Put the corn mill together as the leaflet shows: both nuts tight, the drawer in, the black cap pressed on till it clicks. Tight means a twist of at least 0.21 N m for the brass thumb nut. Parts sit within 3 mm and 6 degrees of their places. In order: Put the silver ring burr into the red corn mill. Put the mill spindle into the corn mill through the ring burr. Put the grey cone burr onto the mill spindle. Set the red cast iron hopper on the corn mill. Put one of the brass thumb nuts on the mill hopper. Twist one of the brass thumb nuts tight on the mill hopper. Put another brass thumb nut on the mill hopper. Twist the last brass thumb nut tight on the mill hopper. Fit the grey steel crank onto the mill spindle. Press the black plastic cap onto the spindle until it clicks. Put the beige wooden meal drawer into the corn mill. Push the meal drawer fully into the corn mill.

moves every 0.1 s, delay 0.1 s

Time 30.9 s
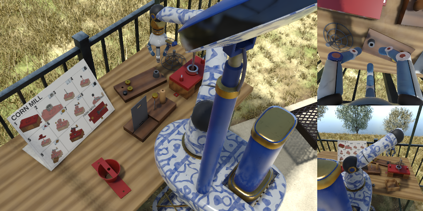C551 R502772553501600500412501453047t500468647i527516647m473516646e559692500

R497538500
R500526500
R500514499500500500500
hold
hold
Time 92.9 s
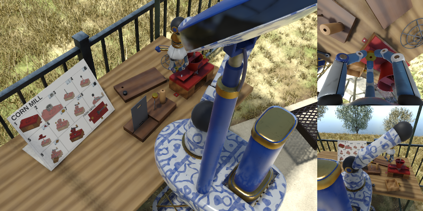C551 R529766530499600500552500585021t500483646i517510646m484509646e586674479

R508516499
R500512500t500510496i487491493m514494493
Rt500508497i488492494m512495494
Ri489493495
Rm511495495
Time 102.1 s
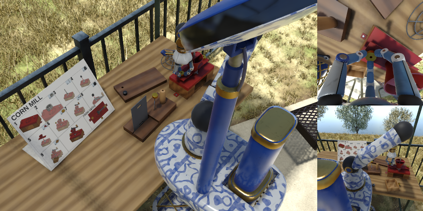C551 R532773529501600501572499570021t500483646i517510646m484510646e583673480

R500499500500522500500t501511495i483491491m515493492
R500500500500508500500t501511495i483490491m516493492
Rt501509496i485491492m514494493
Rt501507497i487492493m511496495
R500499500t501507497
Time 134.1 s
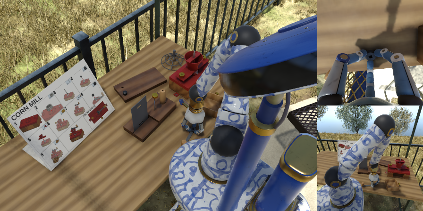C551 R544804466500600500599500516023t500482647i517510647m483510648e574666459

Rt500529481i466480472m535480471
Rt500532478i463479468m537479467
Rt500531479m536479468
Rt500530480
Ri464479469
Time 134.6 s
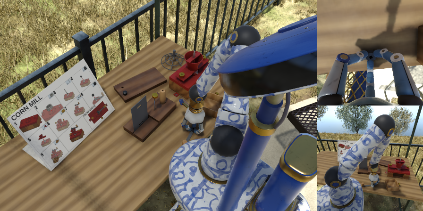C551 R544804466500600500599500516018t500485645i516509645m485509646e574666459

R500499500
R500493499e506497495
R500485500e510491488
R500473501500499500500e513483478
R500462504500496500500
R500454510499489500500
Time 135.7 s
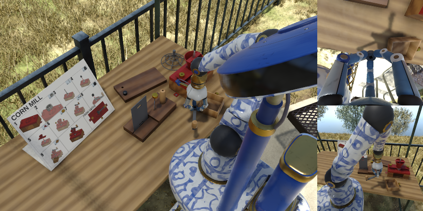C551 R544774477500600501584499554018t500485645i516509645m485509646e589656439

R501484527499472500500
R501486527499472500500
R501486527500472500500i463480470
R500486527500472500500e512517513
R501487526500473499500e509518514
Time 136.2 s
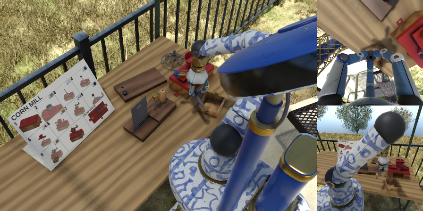C551 R545765493500600500541500591018t500485645i516509645m485509646e598665445

R501487527500472499500
R500486526500472500500
R500486526500472500500
R500486527500472500500
R500487527500472499500
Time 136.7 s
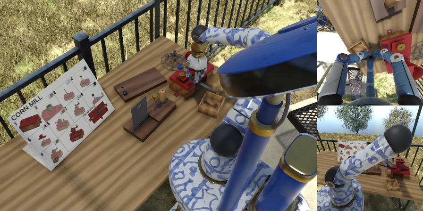C551 R545757507499600500491500600018t500485645i516509645m485509646e601674453

R501487526500472499500
R501487525500473500500
R500486526501472500500
R500486526501472499500
R500486526500473499500
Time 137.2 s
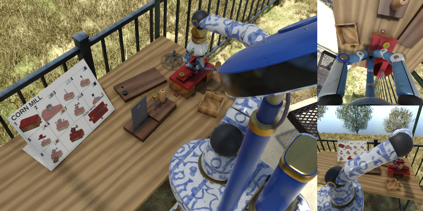C551 R546750522500600500442500581018t500485645i516509645m485509646e598681460

R500487526500473500500
R500487526501472500500
R500486526501472499500
R501486526500472499500
R501487526500472499500
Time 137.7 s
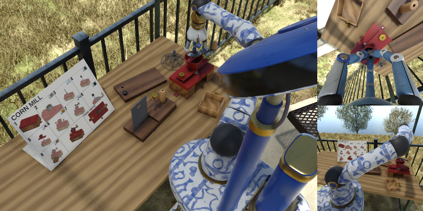C551 R547742536499600499409500542018t500485645i516509645m485509646e589687468

R500493525501473500500
R500500523501476500500
R500511514501485499500
R500517505
R500512501
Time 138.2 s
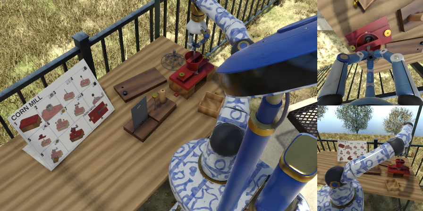C551 R547745545499600499400499510018t500485645i516509645m485509646e582693473

R500504500501500500500
hold
hold
hold
hold
R500500501501500499500t500529481i463481470m537479467
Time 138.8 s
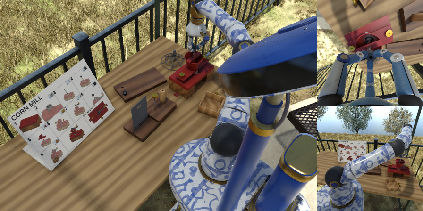C551 R547746545499600500400499510018t500485645i516509645m485509646e583693473

R502502501502500498500
R502504501503500498500
R503504501503500498500
R502504502
R501504501
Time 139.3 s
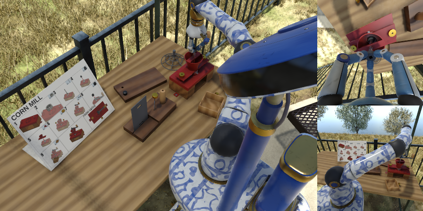C551 R548748546502600504400502510018t500485645i516509645m485509646e584693473

R500505500
R500504500501500500500
R500504500
R500505500
R500505500
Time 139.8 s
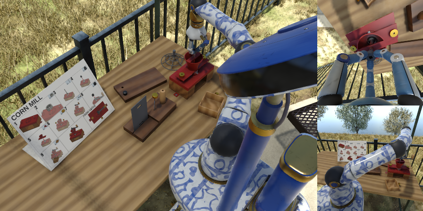C551 R548751546502600504400502510018t500485645i516509645m485509646e585693473

R500505500
R500505499
R500505500
R500504500
R500504500
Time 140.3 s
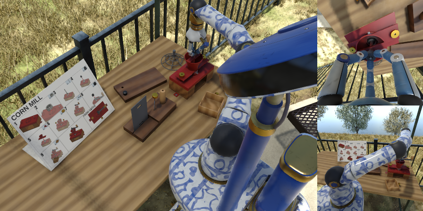C551 R548754546502600504400502510018t500485645i516509645m485509646e586695473

R500504500
R500504500
R500503500
R500500500
hold
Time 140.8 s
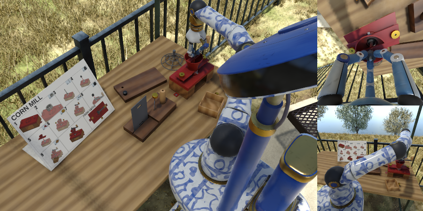C551 R548754546502600504400502510018t500485645i516509645m484509646e586695473

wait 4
Rt500525484i468483476m533482473
R500501500t500511494i485492492m516491491
Rt500499500i500500501m500500501
R500499500t500499500i501501500m499500500
R500492500t500499500i501501500m499501500
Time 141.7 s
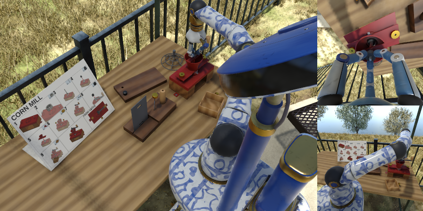C551 R548754546502600504400502510022t500482646i517510646m483509647e586695473

R499482500t500499499i501501499m499501499
R495469498500499500500t500496499i503502499m497502499
R487464496499498500500t500491500i507504500m493504500
R471479492499495500500t500491501i506504501
R457501487499492500500
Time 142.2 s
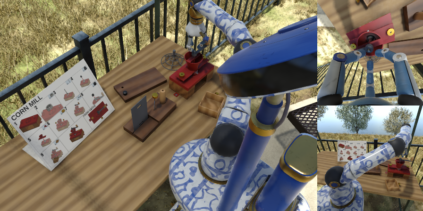C551 R544742545502600504400502507033t500476646i522513645m478512646e580690472

R452518485499491500500i502501501
R453526486499492500500
R453529486499492500500t500499500m499501500
R453530486499492500500i501500500
R454529486500492501500
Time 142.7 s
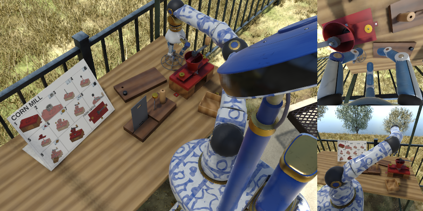C551 R521751538502600503400502493041t500472646i524514646m475514646e572693476

R453529485500492501500
R453528485500492501500
R454529486499492501500e469511503
R454529486499491501500e466510501
R453528486500492500500
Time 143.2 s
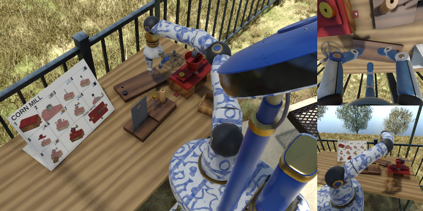C551 R494769530501600501403501477042t500471646i525514646m475515646e553701479

R453528485500492500500e461513497
R453529485500492501500e459515496
R454527486500492501500
R457527487500492501500
R468524490500494501500
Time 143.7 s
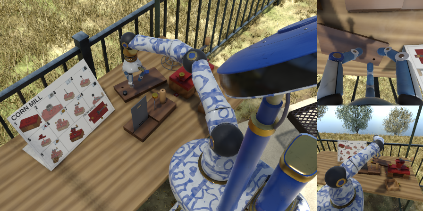C551 R469784523501600500407501463042t500471646i525514646m475515646e531711476

R481518494
R492509498501499501500
R498503500
hold
R501499500500500500500
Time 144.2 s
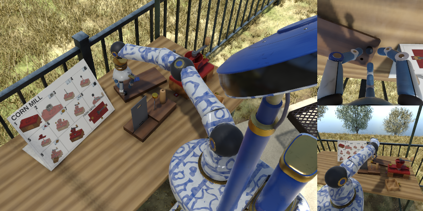C551 R461791521500600500409500459042t500471646i525514646m475515646e527715475

R500500500t500502500i498499500m502499500
R500506501t500504500i496498500m504498500
R501512502
R501514502t500504500i496498500m504498500
R501513501t500504500i496498500m504497500
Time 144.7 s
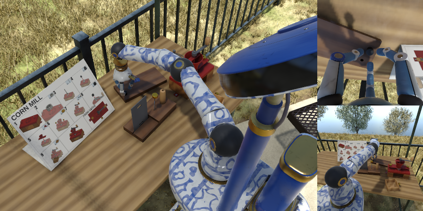C551 R461793521500600500409500459036t500474646i522513646m478513646e526717475

R501510500t500504500i496498500e498500499
R500507500t500504500i496498500m504497500
Rt500504500i496498500m504498500
Rt500504500i496498500m504498500
Rt500504500i496498500m504498500
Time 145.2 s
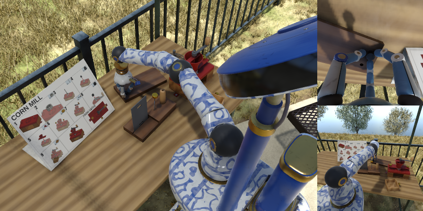C551 R461798521500600500409500459022t500481646i516510646m483509647e525718474

Rt500504500i496497500m504498500
Rt500503499i496497498m505497498
Rt500510495i487492492m514492492
Rt500516490i478488485m522487485
Rt500518490i477487484m523487484
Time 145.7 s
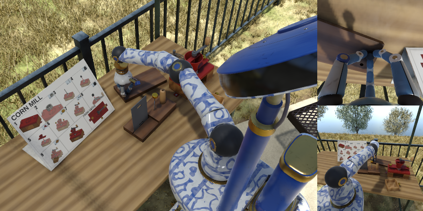C551 R461798521500600500409500459016t500484646i514508646m486508646e525718474

Ri478487485
R500499500m522487485
R501492500
R503484500
R513476504500498500500
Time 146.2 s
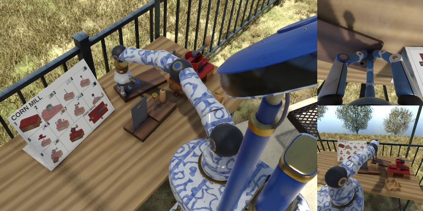C551 R462795521500600500409500459016t500484646i513508646m486508646e526716475

R526470508500497500500
R537468511499496500500
R544470513499495500500
R546472514499495500500
R547472514499495500500
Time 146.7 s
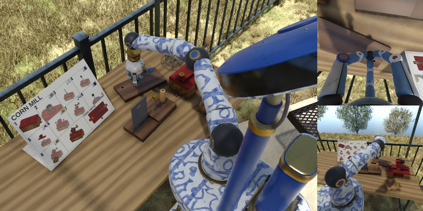C551 R481779527499600501412500452016t500484646i513508646m486508646e545704478

R547471514499494499500
R546471514499494499500
R546472514499495500500
R547471514499495500500
R547471514500495500500
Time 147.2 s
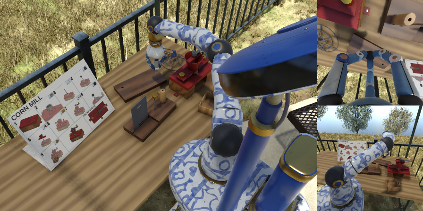C551 R504765533499600500417499444016t500484646i513508646m486508646e560696478

R546472514500495499500
R547472514499495499500
R546472514499495500500
R546471514500495500500
R546473513500495499500
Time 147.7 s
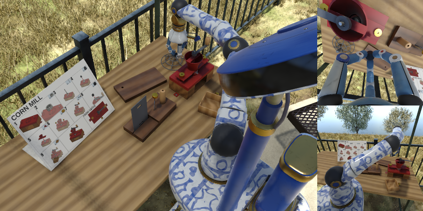C551 R529750540499600500423499436016t500484646i513508646m486508646e574690474

R544479513500495499500
R541486513500495500500
R526502508
R510515503500499499500
R501514500
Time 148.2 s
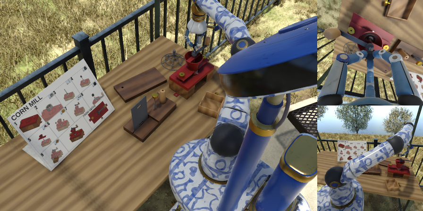C551 R548745546499600500428499430016t500484646i513508646m486508646e581690472

hold
hold
R499499500
R499500500
R500502500i479487486m521486486
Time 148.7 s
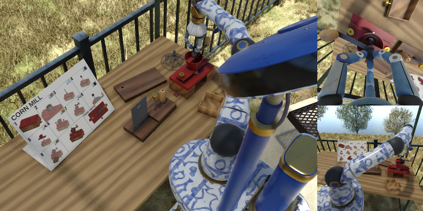C551 R548747546500600500428500430016t500484646i513508646m486508646e581691473

R500504500
R500505500
R500505500
R500505500
R500505500
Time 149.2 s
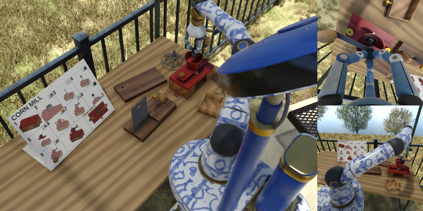C551 R548749546500600500428500430016t500484646i513508646m486508646e582692473

R500506500
R500506500
R500506500
R500507500
R500508500
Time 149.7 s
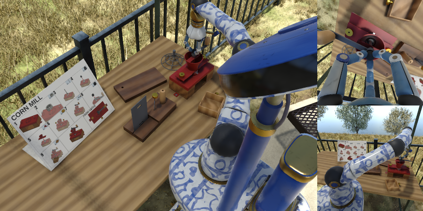C551 R548751546499600501428500430016t500484646i513508645m486508646e583692473

R500500501
R500500501
hold
hold
hold
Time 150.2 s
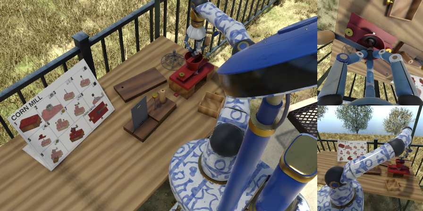C551 R548751546499600500428500430016t500484646i513508645m486508646e582692473

hold
Rt500517491i480488487m520487486
R500502500t500508497i490494495m510494495
Rt500499500i500500501m501500500
Ri501500500m499500500
R500500500t500499500i501501500m499501500
R500494500t500498499i501501499m498501499
R502488498499499500500t500497500i502501500m497501500
R510490489500497500500t500490500i509505500m491505500
R520496480500494500500t500485501i514508501m487508501
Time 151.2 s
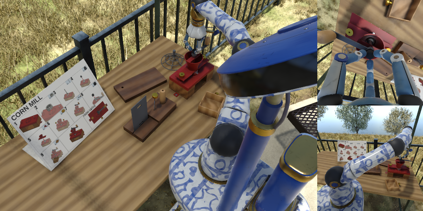C551 R548748545499600500429499429024t500480646i516510646m483509646e584690471

R530503472500491500500t500482501i516509501m484510501
R533509467499489500500t500482500i517509500m483510500
R535513465499489500500t500482500i517509500m483510500
R534516466499489500500t500482500i517510500m484509500
R532524469499490500500t500482500i517510500m484509500
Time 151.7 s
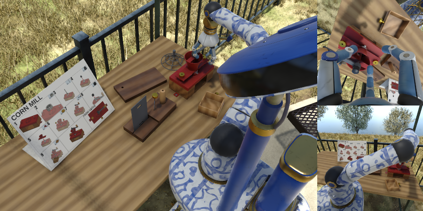C551 R564752529500600501442501418078t500452647i540523647m459523647e606686457

R527531473499491500500t500482500i516510500m484509500
R521540478499493501500t500482500i516509500m484509500
R515544484499495501500i513508499m487508499
R510546490499497500500t500492500
R505545495500498500500
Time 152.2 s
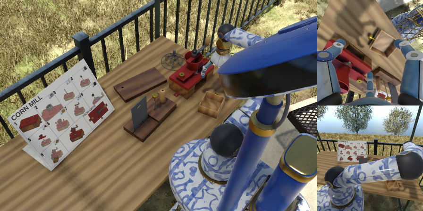C551 R576772517500600500454500411131t500426647i564537647m437537647e618693451

R502536498500499500500
R501523499e499506504
R500511499
hold
R500500500
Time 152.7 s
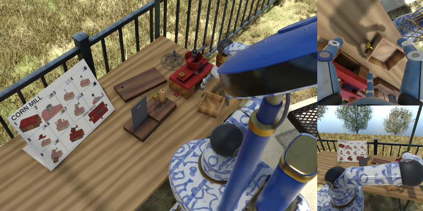C551 R576785516500600500455500411136t500424647i566538646m435538646e618697453

hold
R500501500
R501506501
R502513502e496500504
R501522501e493500507
R500528500
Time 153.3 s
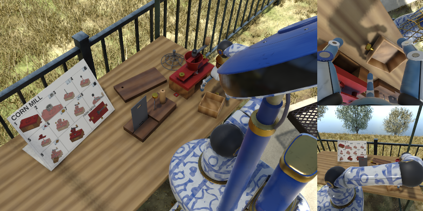C551 R577788516500600500455500411136t500424647i566538646m435538646e618697453

R500524500
R501516500
R500507500
hold
R500500499
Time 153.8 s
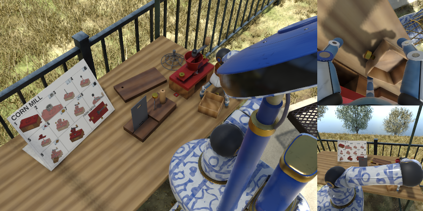C551 R577799517500600500455500411136t500424647i566538646m435538646e617701456

hold
R500500500t500507500i493495500m508495500
Rt500521504i481488504m520488504
Rt500532504i479488503m521488503
Rt500531502i479488501m521488501
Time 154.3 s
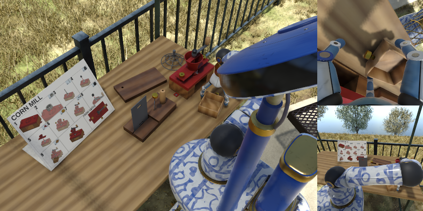C551 R577799516500600500455500411112t500437649i556531648m444531648e617701456

Rt500531498i477490500m522490500
Rt500524496i478493500m522493500
Ri478496501
Rt500507498i478497501m522496501
Rt500511496
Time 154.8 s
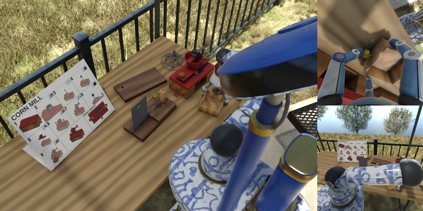C551 R577799516500600500455500411083t500474648i555526648m445526648e617701456

Rt500515493m522495500
hold
Rt500503500
Rt500504500i478493501m522492500
R500499500t500505500
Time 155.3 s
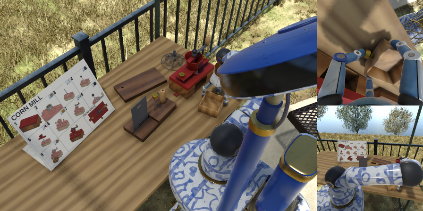C551 R577799516499600500455499411083t500477648i555529649m445529649e617701456

R500493500t500507499
R500484500t500509497
R500470500t500510495
R500460500500502500500
R501462499500512500500
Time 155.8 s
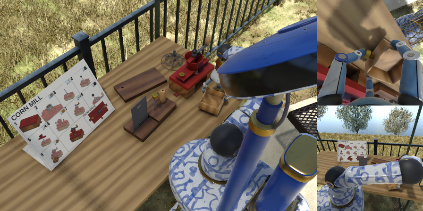C551 R577787516500600500454500411082t500479647i555530649m445530649e617694453

R502471499500521500500
R504481499500526500500
R504487498500529500500
R504491498499529500500
R504492498499529500500
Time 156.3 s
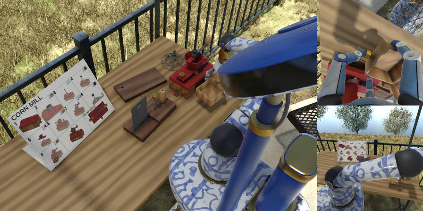C551 R579777515500600500418501442082t500479646i555531649m445530649e615686450

R504493498500528500500
R504493498500528501500
R504493498500528501500
R504493498500529500500
R503494497499528500500
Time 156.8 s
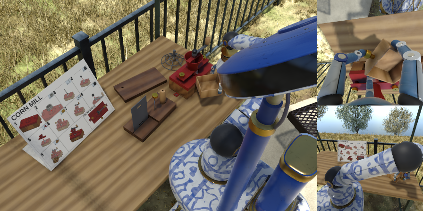C551 R581774514500600500400500492082t500479646i555531649m445530649e613680447

R503495498500528500500
R504496498500528500500
R504496498500529500500
R503498498500528501500e493489498
R504502498500528500500
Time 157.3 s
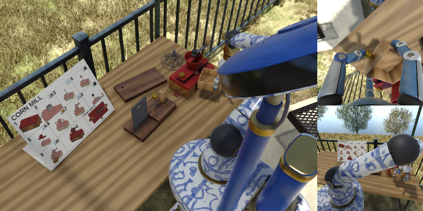C551 R583772513500600499410500543082t500479646i555531649m445530649e610675446

R504514498500524500500
R503527498500519500500
R501540499501511500500
R500547500
R500539500
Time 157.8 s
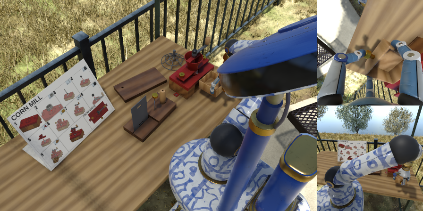C551 R584786512500600499426500568082t500479646i555531649m445530649e609678449

R500527499e505518508
R499512499
R500504500
hold
hold
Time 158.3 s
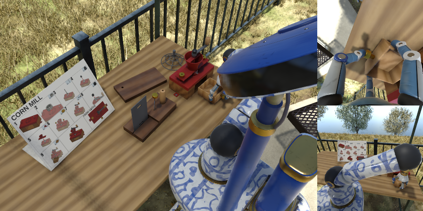C551 R584796512500600500426500567082t500479646i555531649m445530649e611686454

R496500502501499502500
R493501505502499504500
R492501507502499504500
R491500508
R490500508501500501500
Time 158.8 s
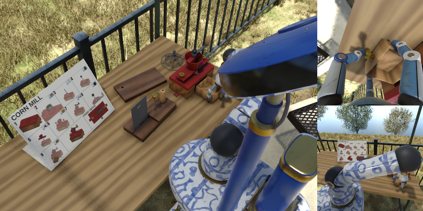C551 R581796515496600502425496566082t500479646i555531649m445530649e612687454

R489500510
R486500512
R483500515
R482500516
R482500516
